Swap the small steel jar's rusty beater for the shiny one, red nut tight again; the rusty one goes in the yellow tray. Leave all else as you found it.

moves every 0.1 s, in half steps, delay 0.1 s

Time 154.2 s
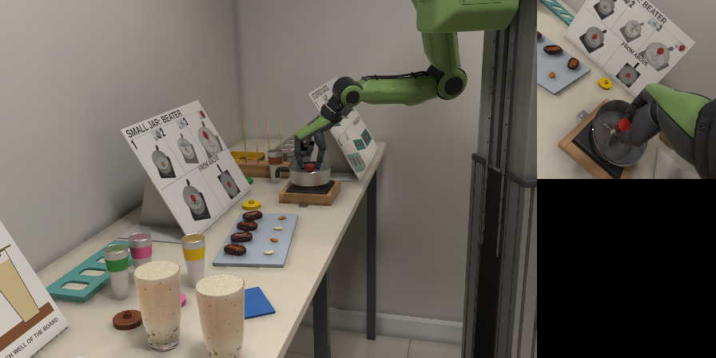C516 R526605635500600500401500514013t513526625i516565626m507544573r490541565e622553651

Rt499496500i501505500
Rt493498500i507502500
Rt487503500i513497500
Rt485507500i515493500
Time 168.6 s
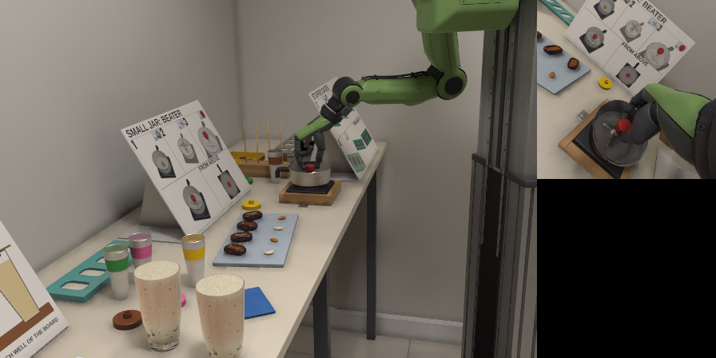C516 R526605635500600500401500514011t508528625i520564626m506544572r490541565e622553650

Rt509508498
Rt505500500i498501500
Rt503497500i499504500
Rt501496500i499505500
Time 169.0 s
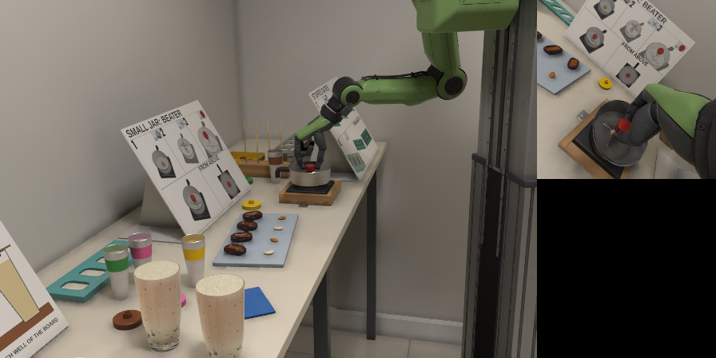C516 R526605635500600500401500514015t515526625i515566626m506544572r490541565e622553650

Rt496497500i504503500
Rt489501500i511500500
Rt483506500i515495500
Rt485508500i513492500
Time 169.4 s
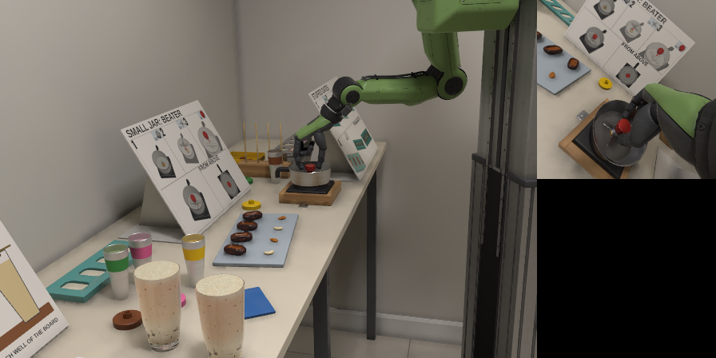C516 R526605635500600500401500514018t508523625i523569626m506544572r490541565e622553650

Rt494509499i506492499
Rt503509500i499491499
Rt507509500i495491499
Rt507505500i495494499
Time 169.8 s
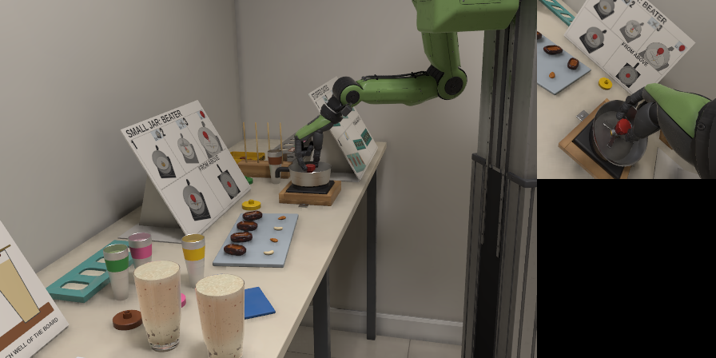C516 R526605635500600500401500514003t499533625i530558625m506544572r490541565e622553651

Rt507505500
Rt508504500i496496498
Rt509503499i495497498
Rt511503499i494498498
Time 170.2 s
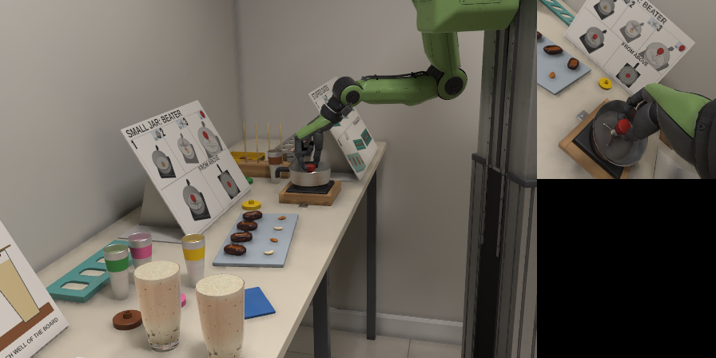C516 R526605635500600500401500514004t501533625i528559626m506544572r490541565e622553651

Rt512503499i492497498
Rt512504499i492496498
Rt513506499i493495499
Rt512507499
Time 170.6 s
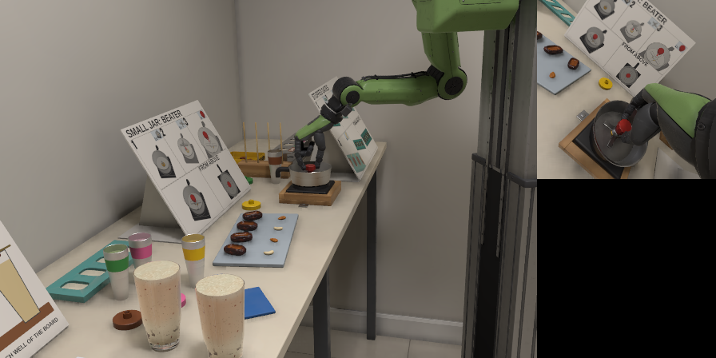C516 R526605635500600500401500513011t507528625i519563625m506544572r490541565e622553650

Rt509500500i497501500
Rt507498500i498504500
Rt504496500i499505500
Rt499497500i501504500
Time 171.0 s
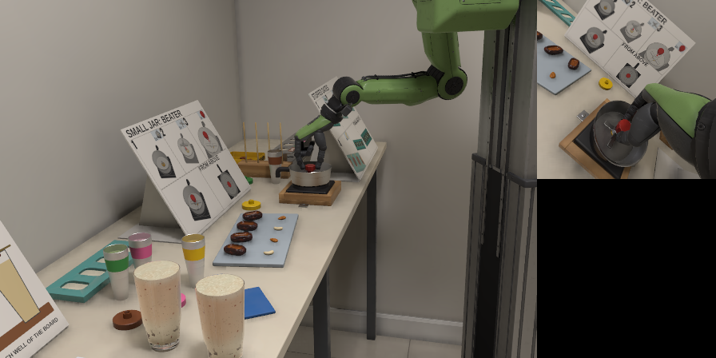C516 R526605635500600500401500513016t516525625i515567626m506544572r490541565e622553650

Rt491499500i508501500
Rt484504500i513496500
Rt484508499i515493499
Rt490509499i509492499
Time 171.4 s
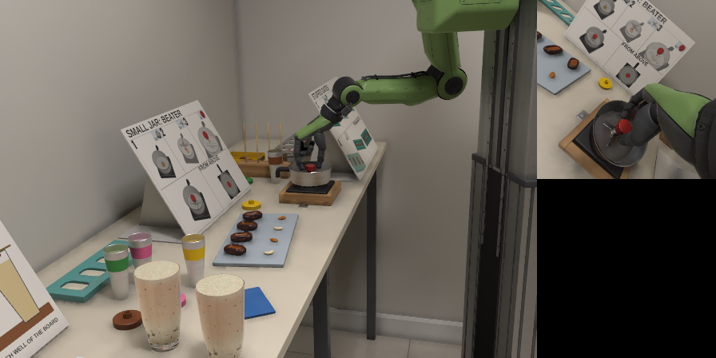C516 R526605635500600500401500514016t504525625i526567626m506544572r490541565e622553650

Rt499509500i502492499
Rt505509500i496491499
Rt507508500i494492499
Rt508505500i496496499
